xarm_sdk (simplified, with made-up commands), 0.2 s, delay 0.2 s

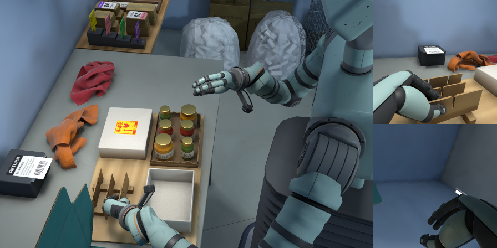R 377 84 346, 77 61 -15, -19 45 88, 19, tips 13 24 104, 18 55 105, 4 55 106. L 530 281 68, 20 -72 -66, -96 -27 0, 0, tips 13 -34 104, 17 -45 105, 3 -45 106. Base. Camera 128 831 1037, 25 -65 -72, -94 -35 -1
right.set_servo_cartesian([377.1, 83.5, 345.8, 99.7, 27.4, 132.9])
right.set_gripper_position(199)
right.move_thumb(13.0, 23.6, 104.4)
right.move_index(17.7, 54.9, 105.4)
right.move_middle(3.5, 55.2, 105.6)
left.set_servo_cartesian([530.1, 281.2, 67.5, 179.9, -48.3, -74.0])
left.set_gripper_position(0)
left.move_thumb(13.0, -33.7, 104.1)
left.move_index(17.1, -45.2, 105.1)
left.move_middle(3.0, -44.9, 105.7)
base.move(0.0, 0.0, 0.0)

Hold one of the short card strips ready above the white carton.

right.set_servo_cartesian([376.8, 83.4, 345.9, 99.7, 27.4, 132.9])
right.set_gripper_position(198)
right.move_thumb(12.3, 23.1, 105.1)
right.move_index(17.7, 55.1, 105.4)
right.move_middle(3.5, 54.8, 105.7)
left.set_servo_cartesian([509.6, 263.6, 126.0, 158.4, -53.9, -55.6])
left.move_thumb(14.0, -42.4, 101.2)
left.move_index(17.3, -40.1, 103.1)
left.move_middle(4.1, -39.9, 103.7)
